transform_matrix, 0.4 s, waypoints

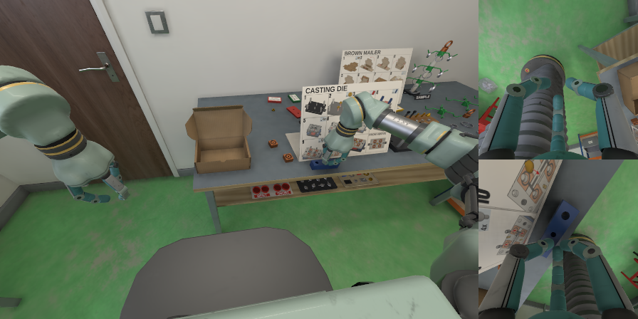R 495 -420 53, 0 0 -100, -100 2 0, 5, tips 0 -17 148, 10 6 147, -4 1 147. L 361 259 198, 0 0 -100, 100 0 0, 28, tips 0 22 147, 19 -11 147, -19 -11 146. Base. Head -8 48. Camera 103 -11 561, 66 -9 -74, -14 -99 0
right matrix: -0.022 -1.000 0.002 0.495 -1.000 0.022 -0.001 -0.420 0.001 -0.002 -1.000 0.053; gripper: 0.005; thumb: 0.000 -0.017 0.148; index: 0.010 0.006 0.147; middle: -0.004 0.001 0.147
left matrix: 0.005 1.000 0.001 0.361 1.000 -0.005 -0.005 0.259 -0.005 0.001 -1.000 0.198; gripper: 0.028; thumb: 0.000 0.022 0.147; index: 0.019 -0.011 0.147; middle: -0.019 -0.011 0.146
base: 0.000 0.000 0.000
head: -0.140 0.836

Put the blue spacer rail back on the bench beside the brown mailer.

right matrix: -0.036 -0.999 0.000 0.498 -0.999 0.036 -0.001 -0.427 0.001 0.000 -1.000 0.055; gripper: 0.048; thumb: 0.000 -0.035 0.147; index: 0.030 0.018 0.147; middle: -0.030 0.017 0.146
left matrix: 0.005 1.000 0.002 0.362 1.000 -0.005 -0.005 0.259 -0.005 0.002 -1.000 0.198
